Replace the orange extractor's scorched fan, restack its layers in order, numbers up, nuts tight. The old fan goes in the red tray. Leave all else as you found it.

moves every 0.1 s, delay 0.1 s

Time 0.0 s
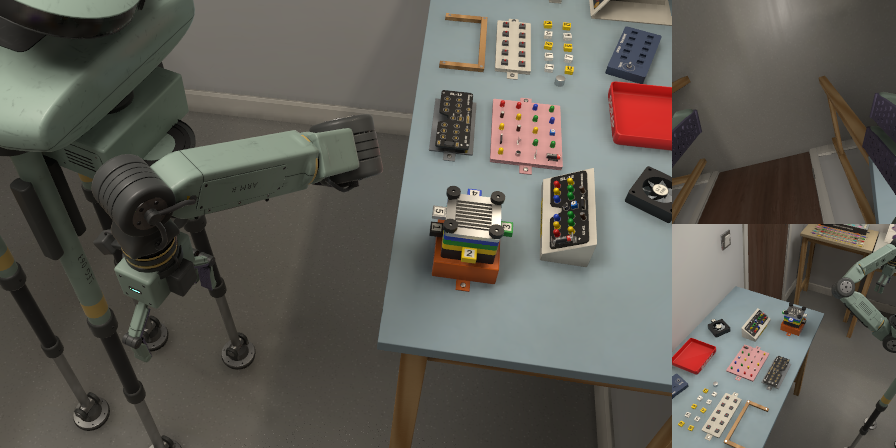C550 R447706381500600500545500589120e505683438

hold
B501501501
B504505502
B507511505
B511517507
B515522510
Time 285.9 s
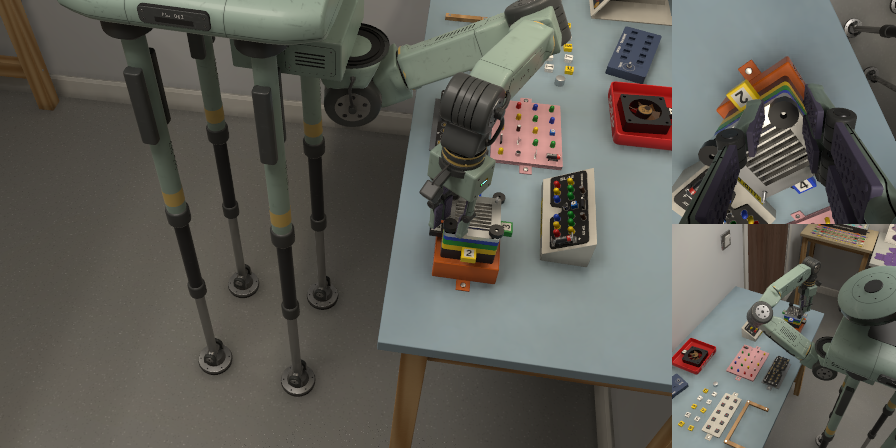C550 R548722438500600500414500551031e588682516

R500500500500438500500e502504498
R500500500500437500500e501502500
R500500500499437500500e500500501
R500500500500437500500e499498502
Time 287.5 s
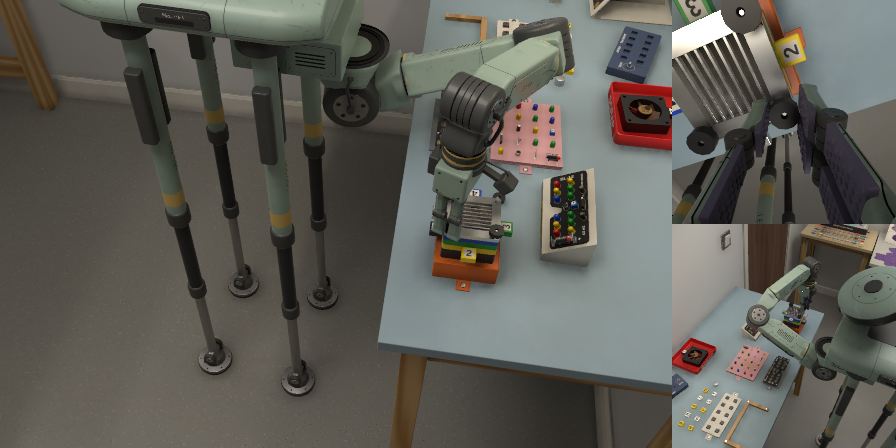C550 R548722438500600500431500427022e592692510

R500500500500563500500e499499499
R500500500500563500500e499497501
R500500500500562500500e500500499
R500500500500562500500e501503498
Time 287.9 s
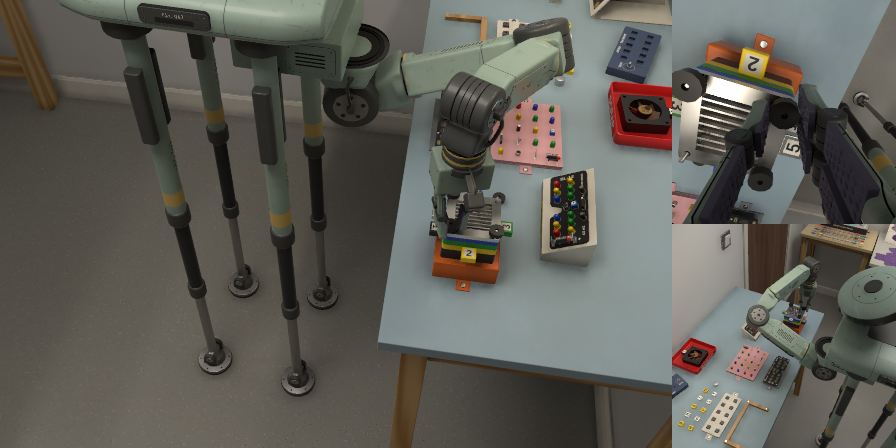C550 R548722438500600500402500519022e592692510

R500500500500563500500e500501499
R500500500500562500500e498496502
R500500500500563500500e499498501
R500500500500561500500e501503498
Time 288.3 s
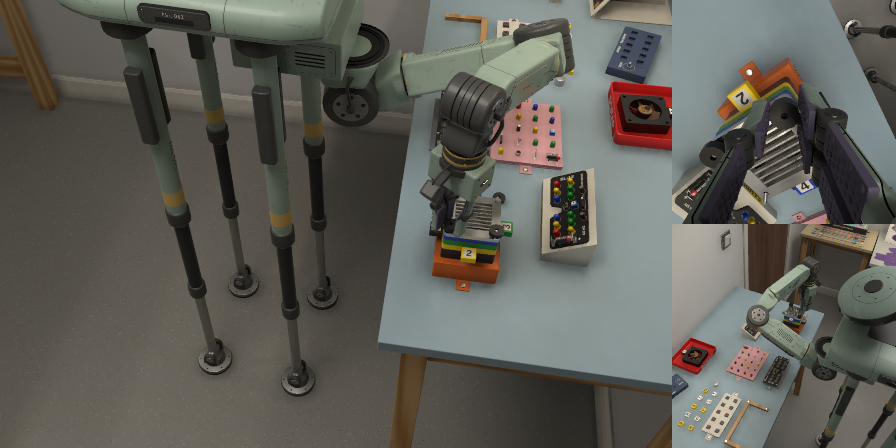C550 R548722438500600500444500583022e592692510

R500500500500562499500e500500499
R500500500500561499500e499496502
R500500500500563500500e499498501
R500500500500563500500e501502499
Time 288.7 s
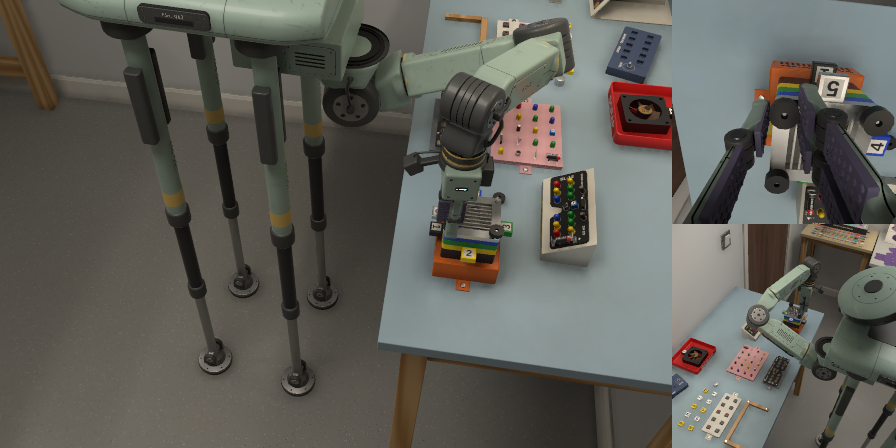C550 R548722438500600500530500595022e592692510

R500500500500562500500e500500500
R500500500500562500500e500500500
R500500500500563500500e501505497
R500500500500562500500e501504497
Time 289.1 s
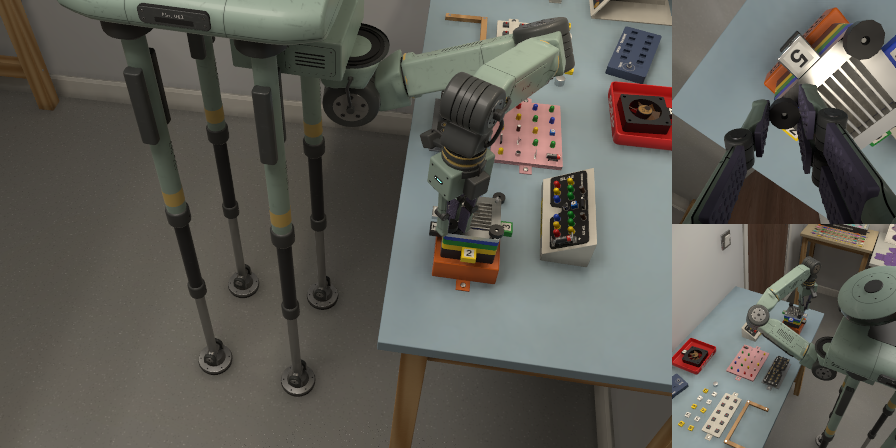C550 R548722438500600500594500535022e592693510

R500500500500557500500e502506496
R500500500500536500500
R500500500500515500500
hold
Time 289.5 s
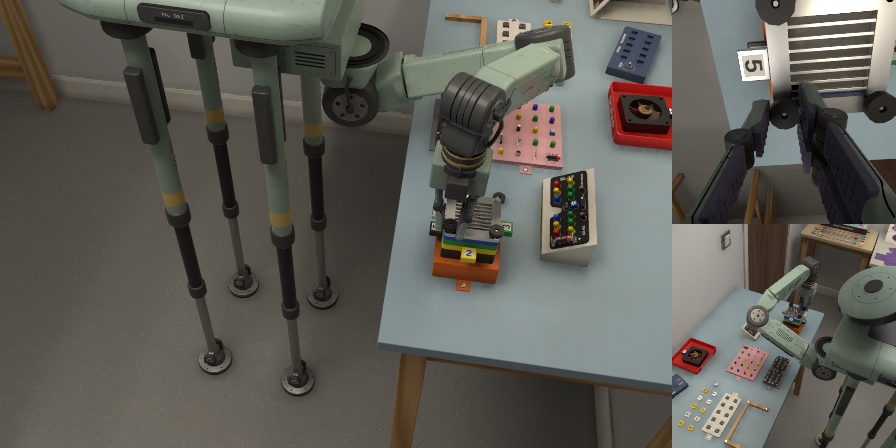C550 R548722438500600500596500471022e593695508

hold
R500500500500475500510
R500500500500450500509
R500500500500439500500e489469519
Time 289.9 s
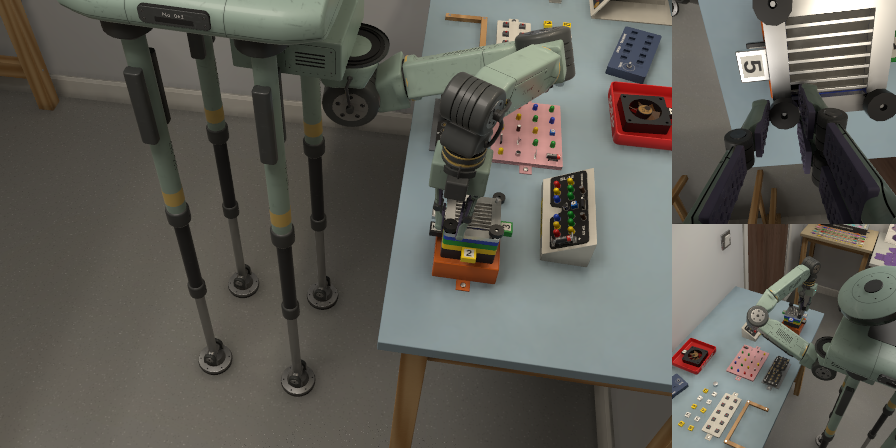C550 R548722438500600500600500494025e591691511

R500500500500439500500
R500500500500438500500e492482511
R500500500500437500500e498496503
R500500500499439500500e502504499
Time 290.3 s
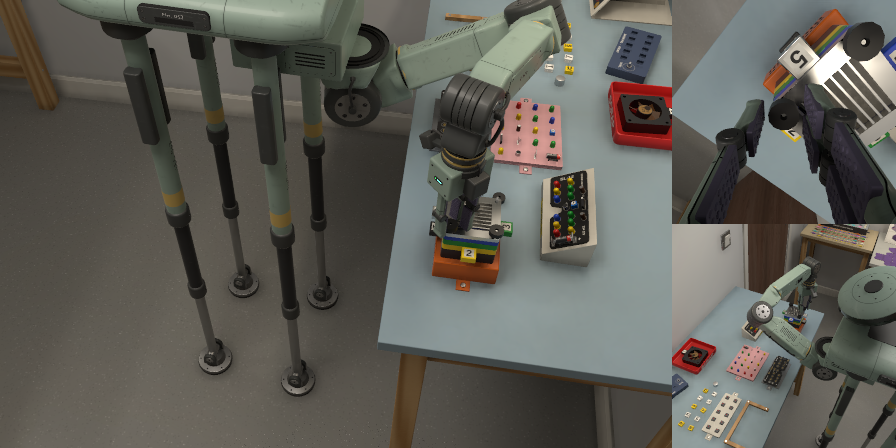C550 R548722438500600500568500574031e588683515

R500500500499439500500e500500501
R500500500500438500500e499498501
R500500500500437500500e500499500
R500500500500439500500e501501499
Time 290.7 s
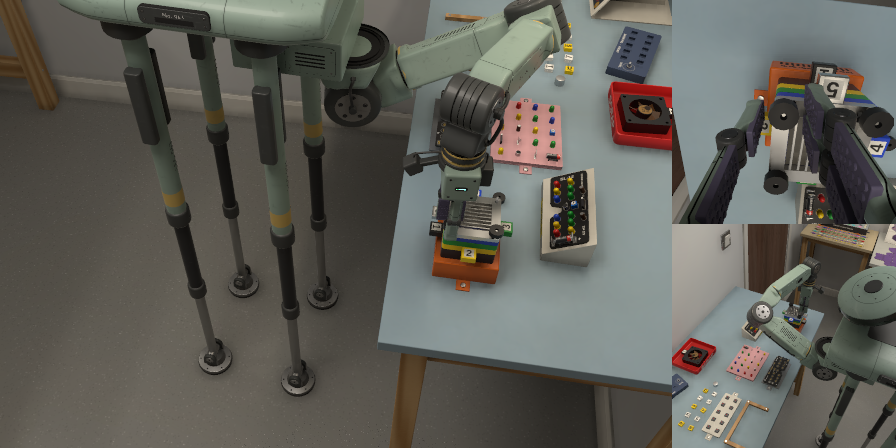C550 R548722438500600500475500597031e588683516

R500500500500437500500e501502499
R500500500500439500500e501503499
R500500500500438500500e499499501
R500500500500437500500e499498501
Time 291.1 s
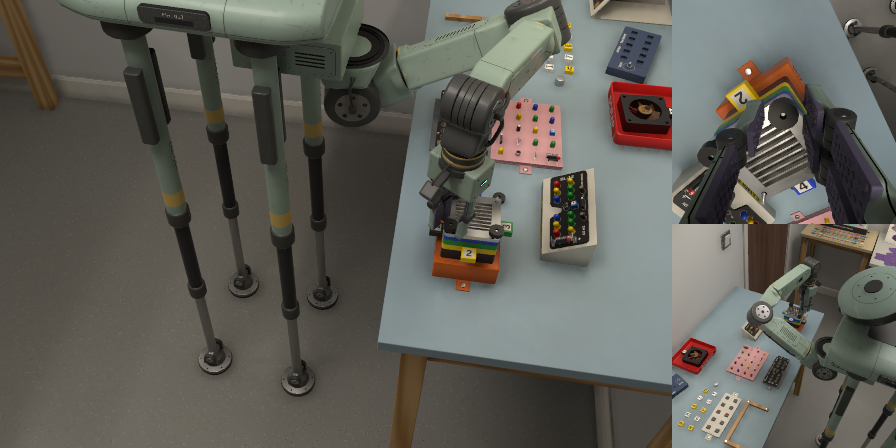C550 R548723438500600500413500550031e588683515

R500499500500438500500e501501500
R500500500500437500500e501501500
R500500500500437500500e500500501
R500500500500437500500e499498502
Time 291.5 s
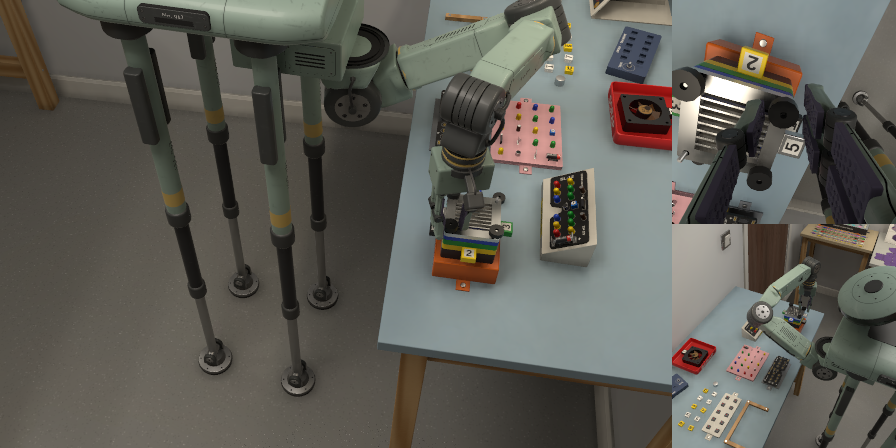C550 R548722438500600500407500464031e588683516

R500500500500439500500e500499501
R500500500500439500500e501502499
R500500500500438500500e502504498
R500500500500437500500e500500500
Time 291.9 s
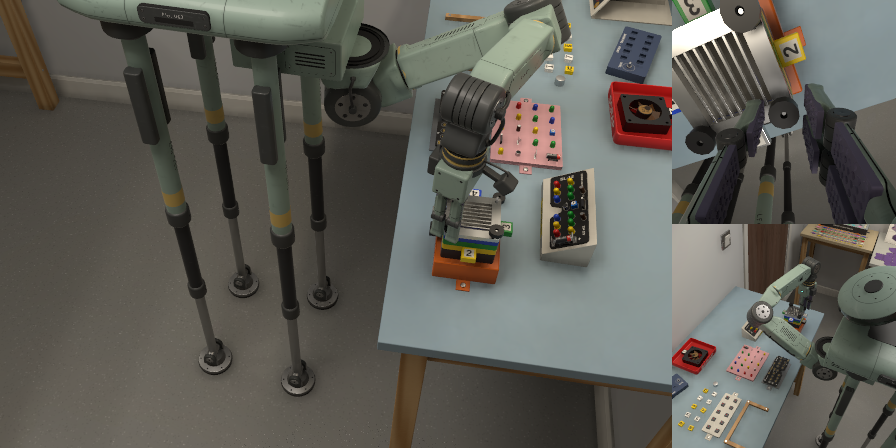C550 R548722438500600500470500405031e588683515

R500500500500446500481e500501499
R500500500500488500500e505512493
R500500500500533500500
R500500500500557500500
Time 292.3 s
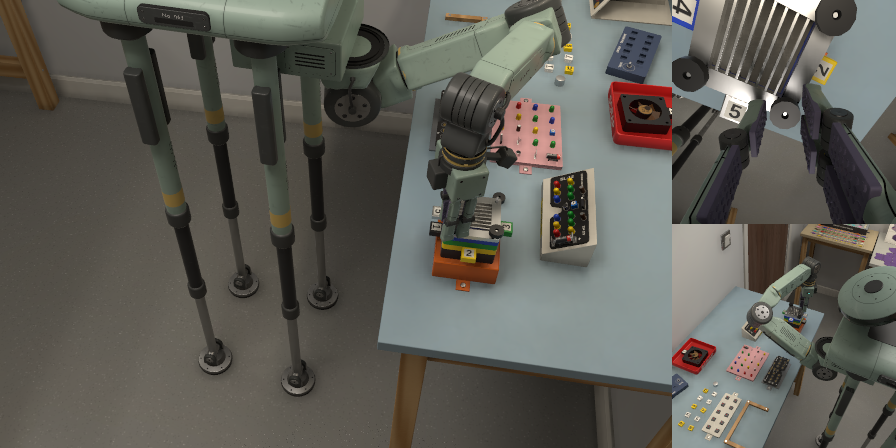C550 R548722438500600500512500401023e590688513

R500501500500561500500e506518489
R500501500500562500500e502506496
R500500500500564500500e501503498
R500500500500562500500e500501499
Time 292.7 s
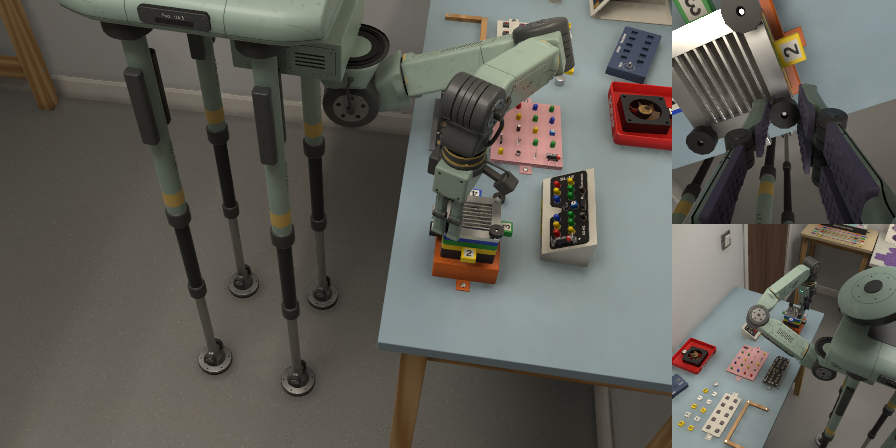C550 R548722438500600500432500427022e592692510

R500500500500563500500e500499500
R500500500500562500500e499497502
R500500500500562500500e500500500
R500500500500562500500e501503498
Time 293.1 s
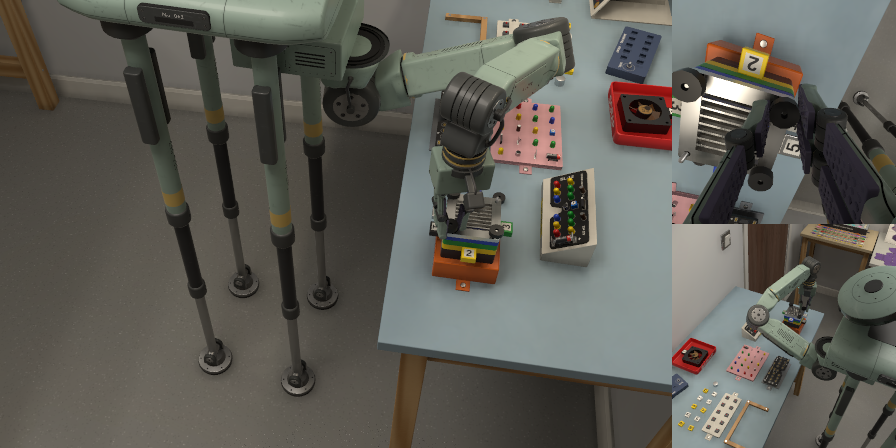C550 R548722438500600500400500509022e592692510

R500500500500561500500e500500499
R499500500500561500500e499497502
R499500500500563500500e500499501
R500500500500563500500e501502499
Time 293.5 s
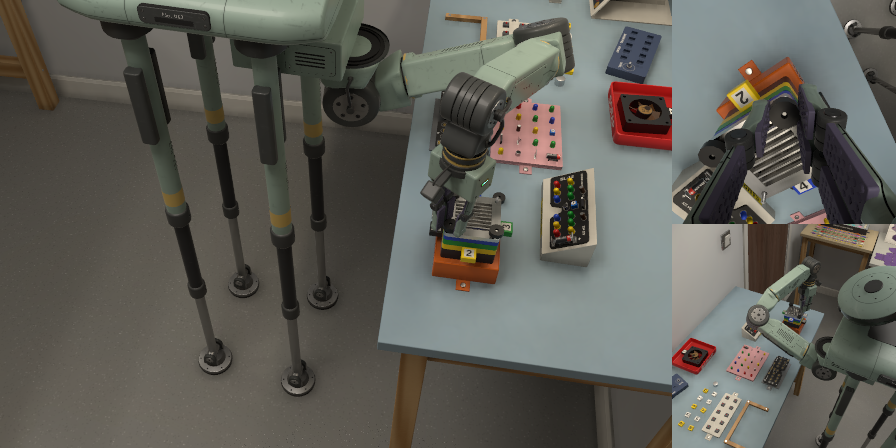C550 R548722438500600500444500583022e592692510

R500500500500562500500e500500500
R500500500500562500500e500501500
R500500500500562500500e500500501
R500500500500563500500e500500500
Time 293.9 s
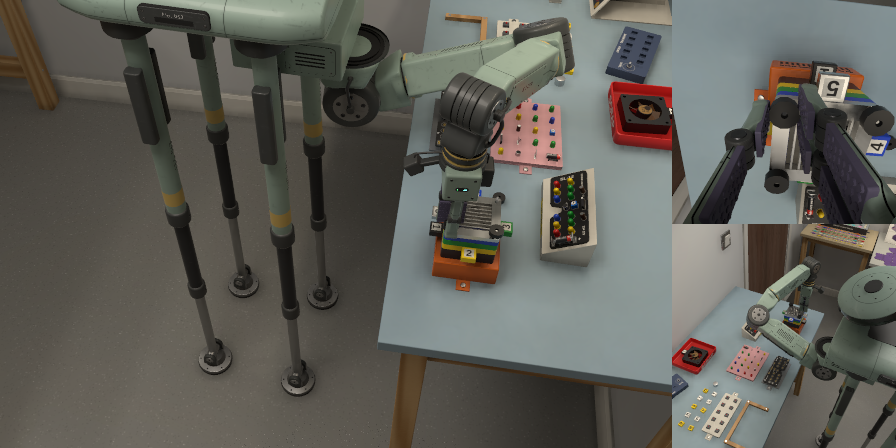C550 R548722438500600500530500595022e592693510

R500500500500562500500e500499502
R500500500500563500500e501501501
R500500500500562500500e502505498
R500500500500563500500e502505498
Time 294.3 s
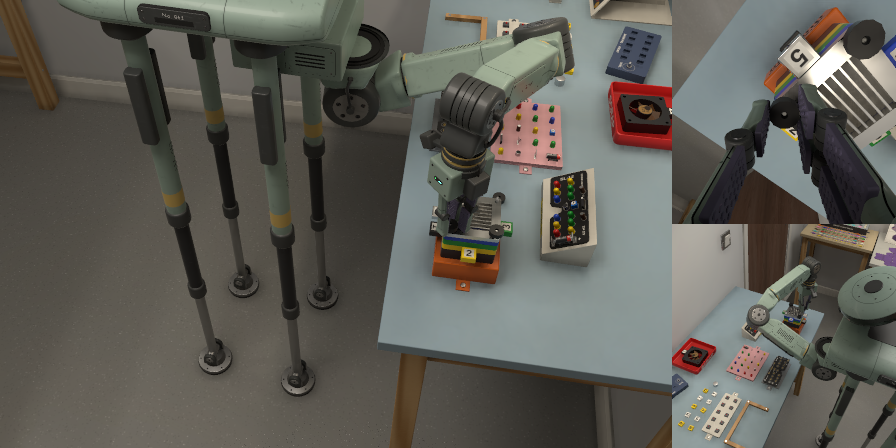C550 R548722438500600500593500537022e592693510

R500500500500560500500e502507496
R500500500500539500500
hold
hold
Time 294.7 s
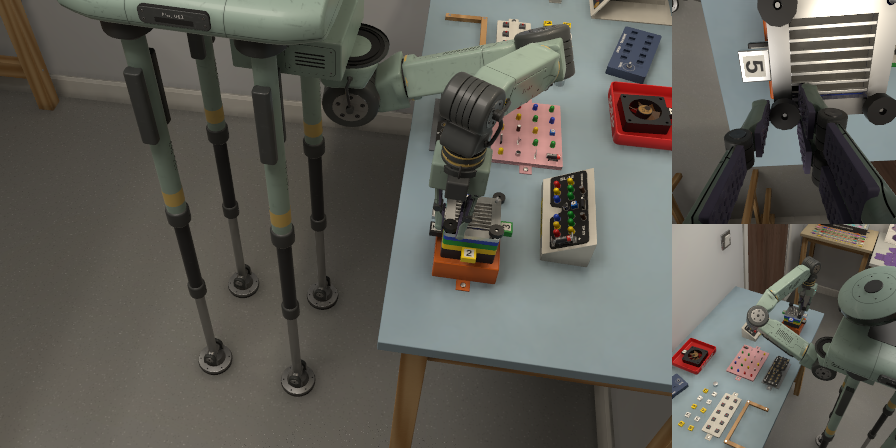C550 R548722438500600500596500472022e593695508

hold
R500500499500511500500
R500500499500520500500
R500500500500516500500
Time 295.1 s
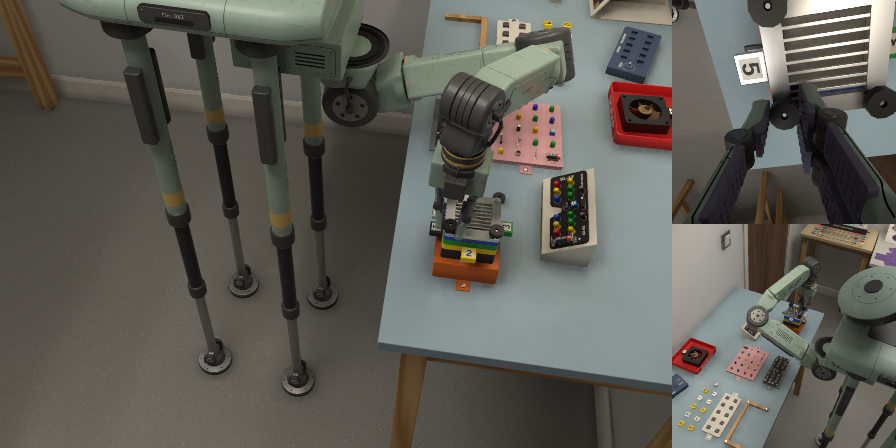C550 R548722438500600501592500462022e593697507

hold
hold
R500500500500501500512
hold
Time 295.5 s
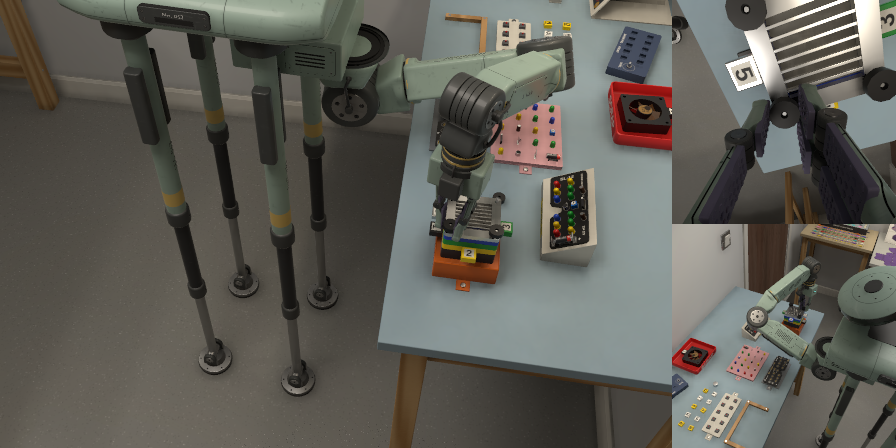C550 R548722438500600500588500453022e593698506

hold
hold
hold
hold
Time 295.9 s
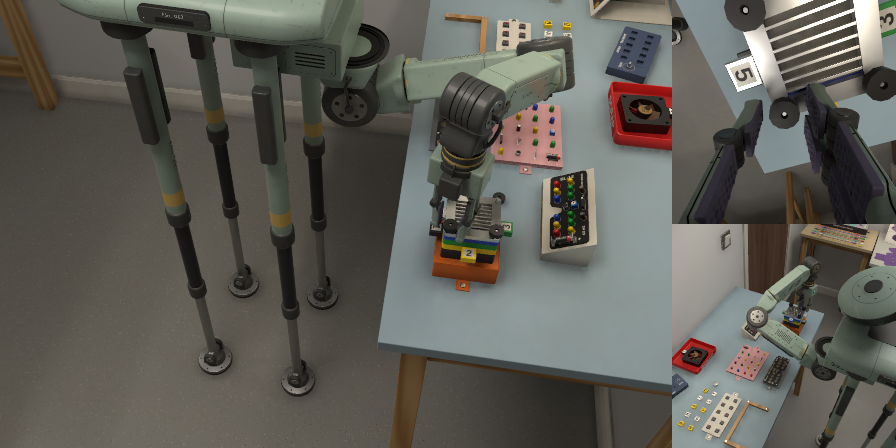C550 R548722438500600500588500452034e593698506

hold
R500499500
R500490500
R501480501500497500500
R502480503500482500500
R505486507500466500500e494476519
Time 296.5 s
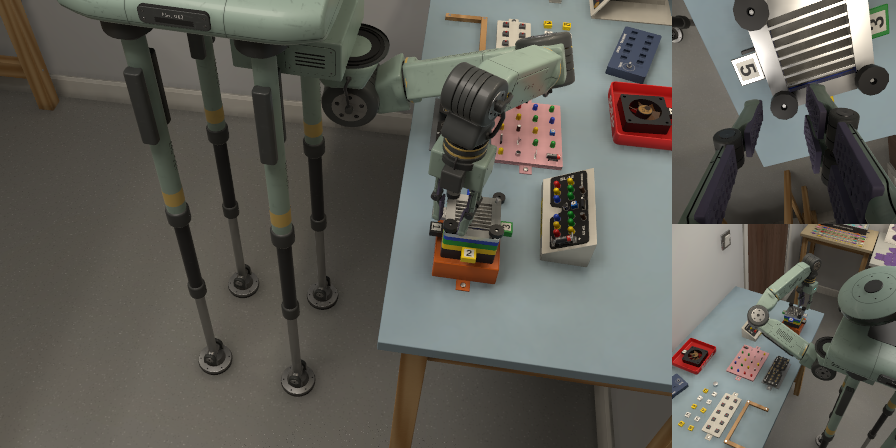C550 R548716438500600500592500461034e592694507

R510490513500452500500e494473532
R514492518499445500500e493474540
R517494521500442500500e491475543
R518497522500441500500
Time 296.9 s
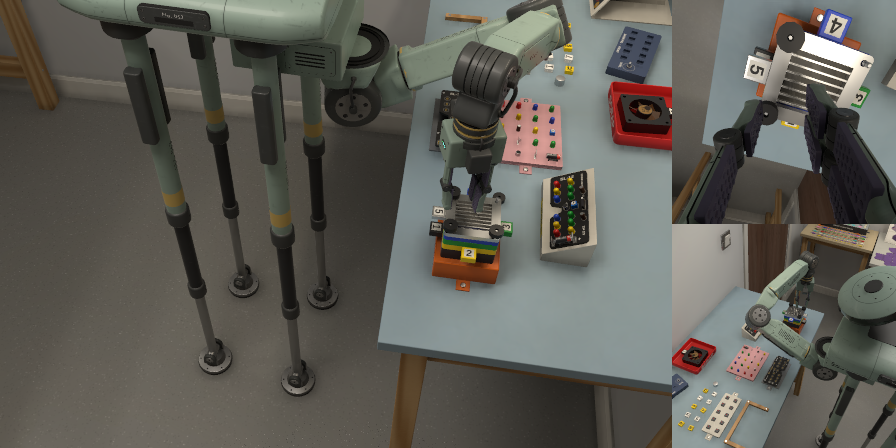C550 R553713445500600500594500535034e589683522

R518500523500441500500e493489538
R519502525500441500500e496498535
R519504525500442501500e497502532
R519506525500442500500e497504532
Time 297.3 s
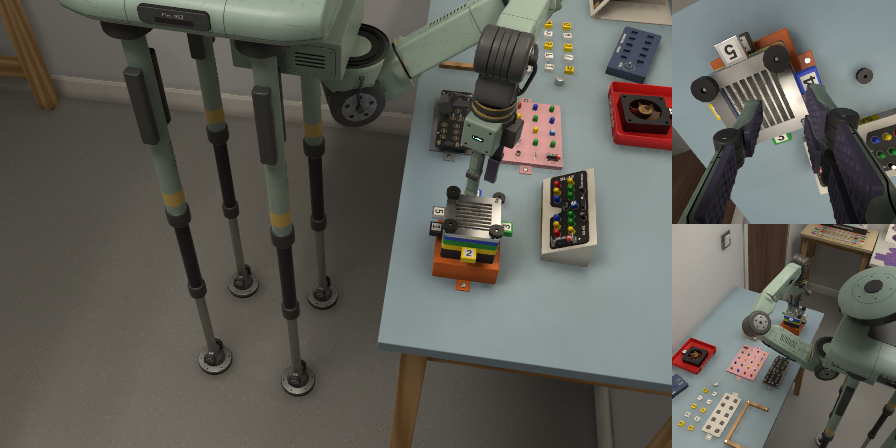C550 R561714455500600500535500594034e586680538

R519508525500442500500e494502532
R519511524500442500500e495506531
R520514525500440500500e491502533
R519518524500441500500e493507531
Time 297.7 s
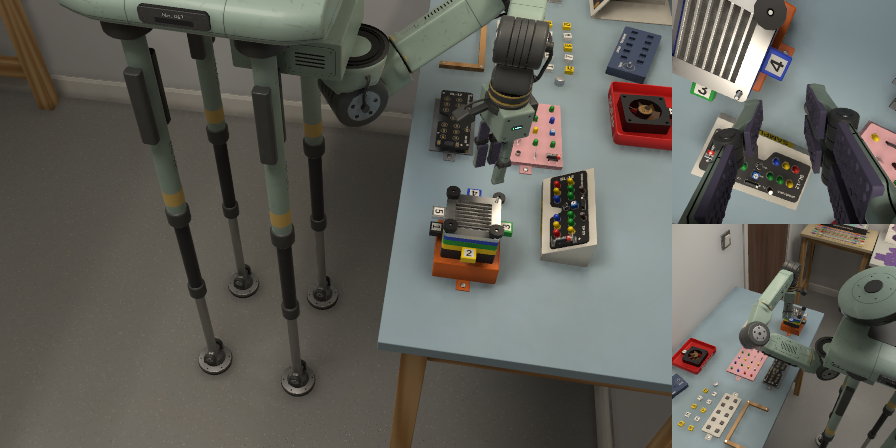C550 R570719467500600499443501582034e583682552

R518523524501441500500e494510529
R517530521500441500500e495513527
R515536518500444500500e496514524
R511541515500449500500e497515521
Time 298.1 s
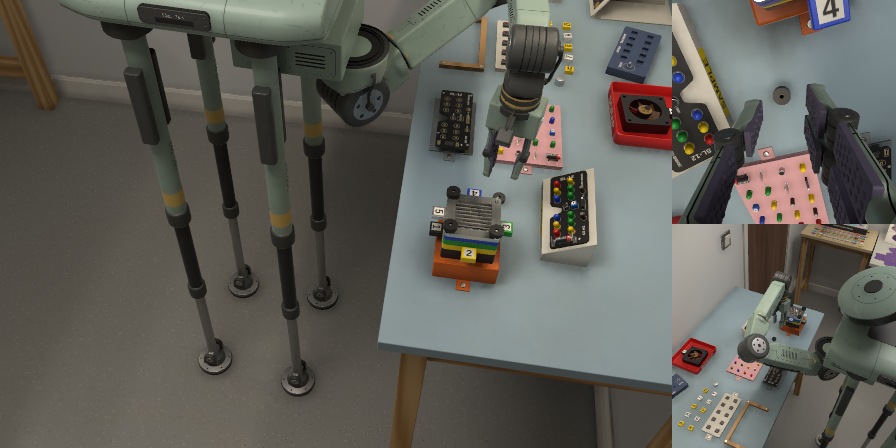C550 R576730475500600500403500524034e581687563

R506539510500462500500e498512514
R503529504500476500500e502511507
R501515501500488500500e504509502
R500505500
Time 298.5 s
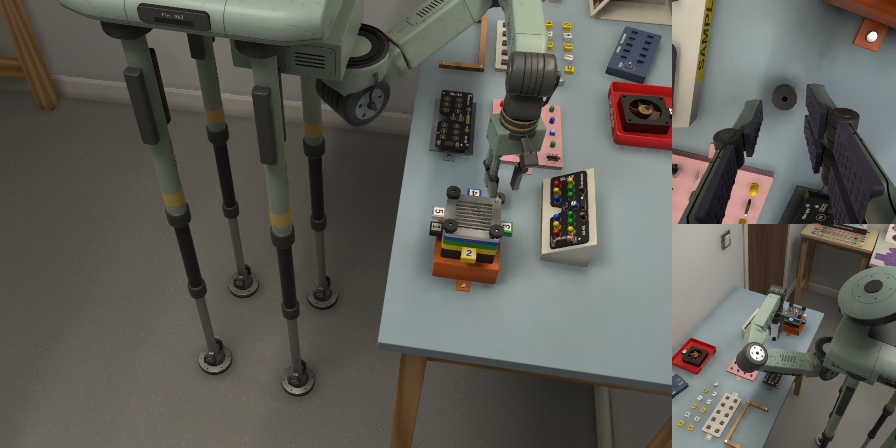C550 R578743477500600500401500483034e582692567

hold
hold
hold
hold
R500508500
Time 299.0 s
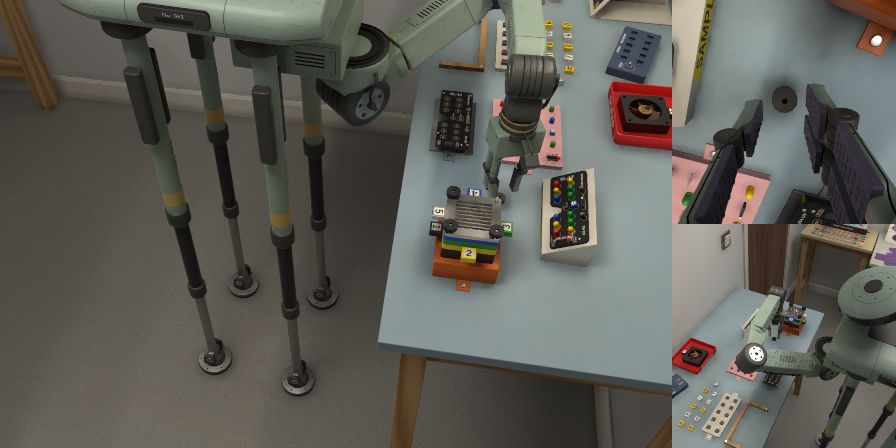C550 R578743477500600500401500483034e582692567

R500516500
R500518500
R500515500500500500484
R500509500
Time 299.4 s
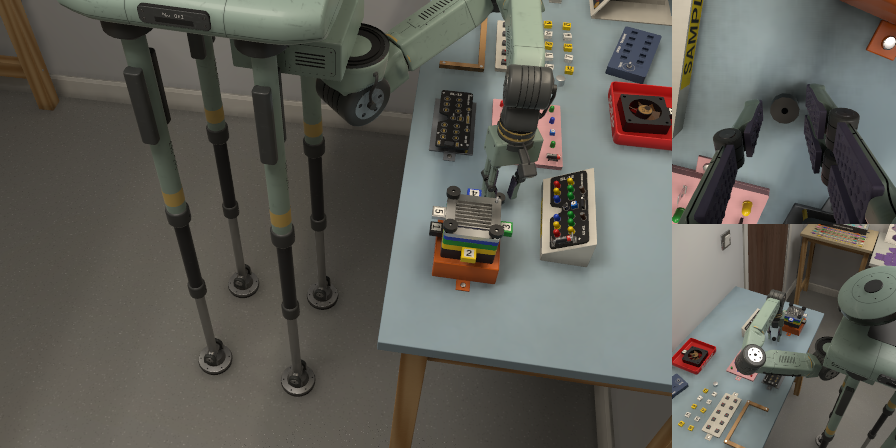C550 R578749477500600500401500483034e583695567

hold
R500500500
hold
hold
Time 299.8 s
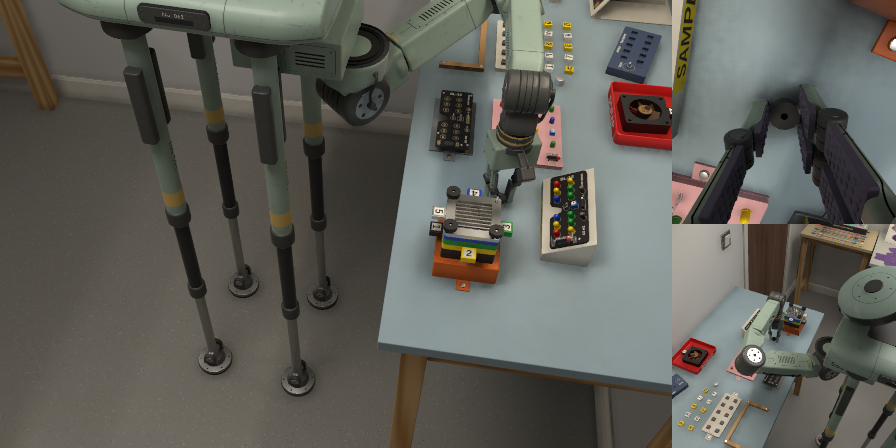C550 R578750477500600500401500483022e583695567

R500500500500500500493
R500500500500500500504
R500498500500499500500
R499488499500494500500
R499475497500487500500e496487496
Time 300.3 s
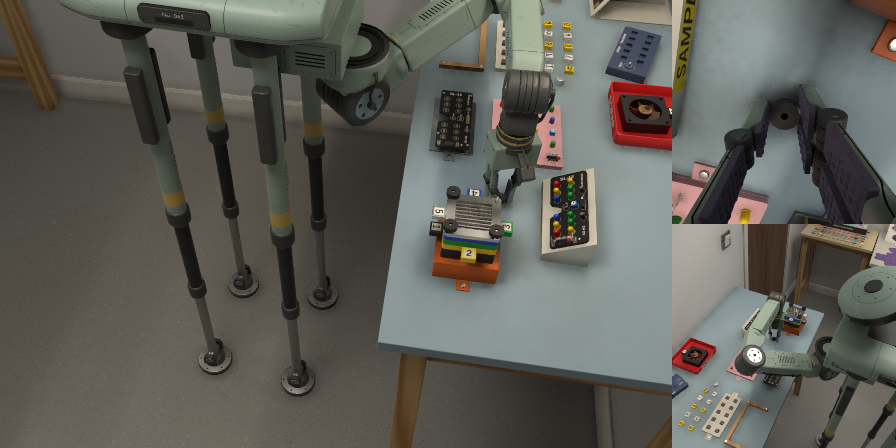C550 R578750477500600500402500482022e582694567

R498462492500472500500e499485489
R495453486500458500500e502484481
R493452481500448500500e502479474
R492457477500445500500e503481471
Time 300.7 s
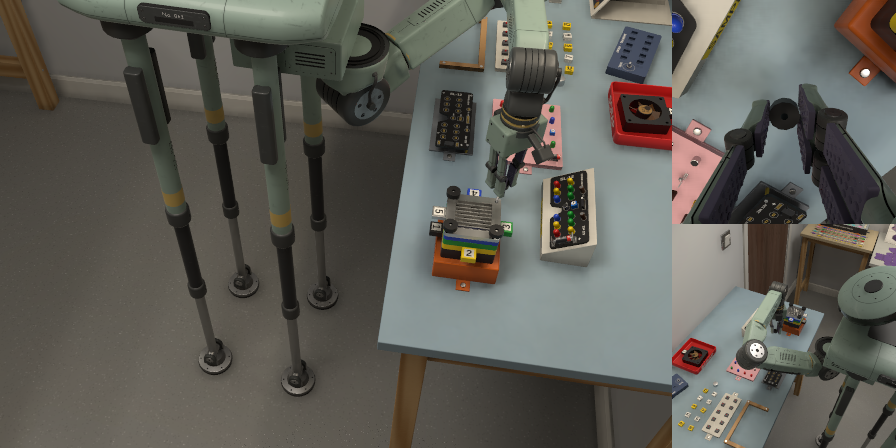C550 R576733473500600500420500440022e582687561

R491463475500443500500e504484468
R490469475500443500500e504487468
R491475474500443500500e504489469
R491482475500442500500e507496468
